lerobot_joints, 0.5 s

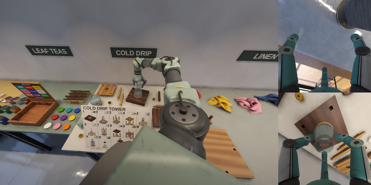R joints 79 72 -95 65 -112 88 101, 442 -620 137, 0 0 -100, 70 71 0, 63, tips 0 -39 146, 35 20 147, -35 19 146. L joints 110 26 68 127 33 109 79, 96 538 373, 0 0 -100, 0 -100 0, 142, tips 0 82 147, 71 -41 147, -71 -41 147. Torso joints 416. Base. Head -57 43. Camera 70 -70 696, 40 -61 -69, -84 -55 0
{"right_j1.pos": 78.5, "right_j2.pos": 72.0, "right_j3.pos": -95.2, "right_j4.pos": 64.6, "right_j5.pos": -111.8, "right_j6.pos": 88.0, "right_j7.pos": 101.3, "right_grip.pos": 44, "right_thumb_x.pos": 0.0, "right_thumb_y.pos": -39.5, "right_thumb_z.pos": 146.1, "right_index_x.pos": 34.6, "right_index_y.pos": 19.6, "right_index_z.pos": 146.7, "right_middle_x.pos": -34.5, "right_middle_y.pos": 19.4, "right_middle_z.pos": 146.4, "left_j1.pos": 110.0, "left_j2.pos": 25.7, "left_j3.pos": 67.6, "left_j4.pos": 126.7, "left_j5.pos": 32.7, "left_j6.pos": 108.9, "left_j7.pos": 79.2, "left_grip.pos": 100, "left_thumb_x.pos": 0.0, "left_thumb_y.pos": 82.0, "left_thumb_z.pos": 146.6, "left_index_x.pos": 71.1, "left_index_y.pos": -41.1, "left_index_z.pos": 146.5, "left_middle_x.pos": -71.1, "left_middle_y.pos": -41.0, "left_middle_z.pos": 146.5, "t1.pos": 416.3, "forward.pos": 0.0, "left.pos": 0.0, "turn_left.pos": 0.0, "pan.pos": -56.8, "tilt.pos": 43.2}

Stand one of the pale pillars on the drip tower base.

{"right_j1.pos": 88.4, "right_j2.pos": 72.1, "right_j3.pos": -96.4, "right_j4.pos": 69.1, "right_j5.pos": -116.5, "right_j6.pos": 102.6, "right_j7.pos": 91.8, "right_grip.pos": 29, "right_thumb_x.pos": 0.0, "right_thumb_y.pos": -27.8, "right_thumb_z.pos": 146.2, "right_index_x.pos": 23.6, "right_index_y.pos": 13.6, "right_index_z.pos": 146.7, "right_middle_x.pos": -24.1, "right_middle_y.pos": 14.2, "right_middle_z.pos": 146.4, "left_j1.pos": 110.0, "left_j2.pos": 25.7, "left_j3.pos": 67.6, "left_j4.pos": 126.6, "left_j5.pos": 32.7, "left_j6.pos": 108.9, "left_j7.pos": 79.2, "left_grip.pos": 100, "left_thumb_x.pos": 0.0, "left_thumb_y.pos": 82.0, "left_thumb_z.pos": 146.6, "left_index_x.pos": 71.1, "left_index_y.pos": -41.1, "left_index_z.pos": 146.5, "left_middle_x.pos": -71.1, "left_middle_y.pos": -41.0, "left_middle_z.pos": 146.5, "t1.pos": 416.4, "forward.pos": 0.0, "left.pos": 0.0, "turn_left.pos": 0.0, "pan.pos": -56.7, "tilt.pos": 43.2}
